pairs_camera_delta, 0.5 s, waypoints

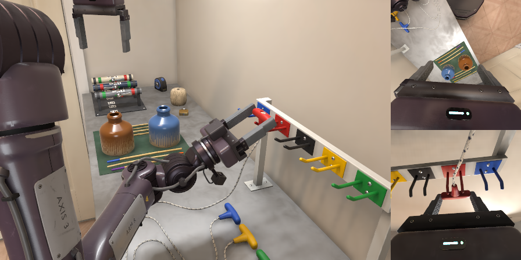R 135 -29 663, 83 -56 5, -34 -43 84, 69. L -224 -209 774, 0 89 45, -95 -14 27, 110. Camera 547, 0 -89 -45

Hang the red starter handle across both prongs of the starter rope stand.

R: position x=+25 y=+8 z=+15 rotation rx=+0.2 ry=+0.3 rz=-1.5 grip=-10 | L: position x=-1 y=+0 z=+0 rotation rx=+0.0 ry=+0.0 rz=-0.1
